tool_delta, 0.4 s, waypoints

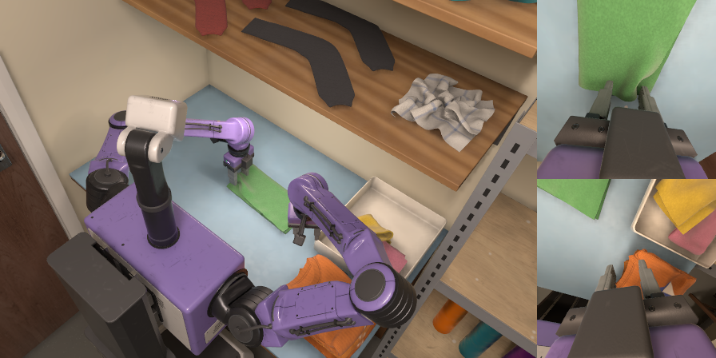R 145 1027 681, 10 99 10, 99 -9 -9, 42. L -50 1161 992, 0 100 0, -64 0 -77, 48. Base. Camera 1189, 3 76 65, 100 -4 0

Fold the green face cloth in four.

R500500500500501500500 L500506500500500500474 B500500500
